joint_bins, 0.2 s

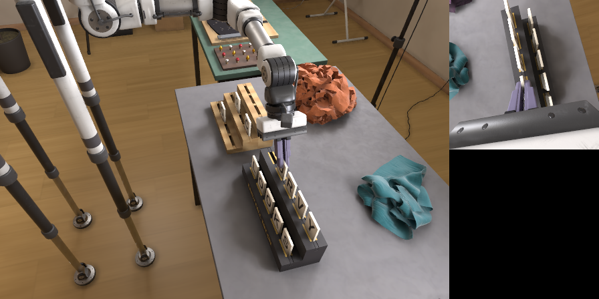R joints 1 90 94 96 91 61 -1, 582 -500 129, -4 -43 -90, -99 11 0, 5. Torso joints 638. Base. Camera 270 -933 710, 24 65 -72, 94 -34 0

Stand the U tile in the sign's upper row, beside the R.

128 128 128 128 128 128 128 39 128 128 128 128
